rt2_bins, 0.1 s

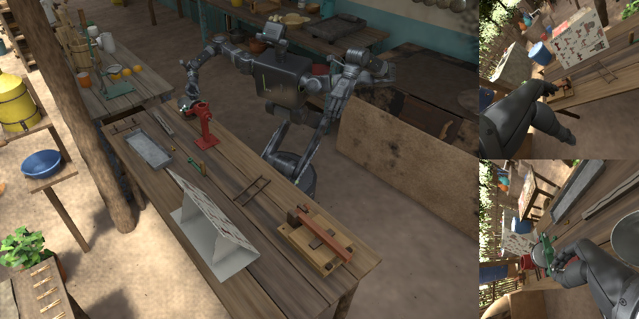R 379 -328 221, 26 96 -4, 74 -23 -63, 8, tips 15 34 124, 24 57 125, 6 58 125, -10 43 56, -22 42 51. L 350 454 398, 0 0 -100, -100 0 0, 96, tips 15 12 123, 21 -106 124, 4 -106 125, -13 -107 122, -28 -104 102. Base. Camera 1452 888 1171, -56 -49 -67, -62 78 -5

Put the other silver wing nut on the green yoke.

0 130 134 126 130 128 128 255 128 128 128 128 128 128 128 128 128 128 128 128 128 128 128 128 128 128 128 128 128 0 128 128 128 128 128 128 128 128 128 128 128 128 128 128 128 128 128 128
